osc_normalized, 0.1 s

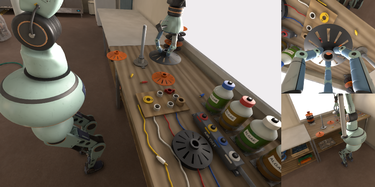R 445 -169 1052, 0 -1 -100, 26 96 -1, 32, tips 0 -23 147, 21 12 147, -22 13 147. Base. Camera 6 -614 1324, 44 60 -67, 85 -51 10

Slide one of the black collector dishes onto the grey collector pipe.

[0.034, 0.158, 0.048, 0.000, 0.000, 0.000, 0.75, 0.000, 0.000, 0.000, 0.000, 0.000, 0.000, 0.000, 0.000, 0.000, 0.000, 0.000, 0.000]
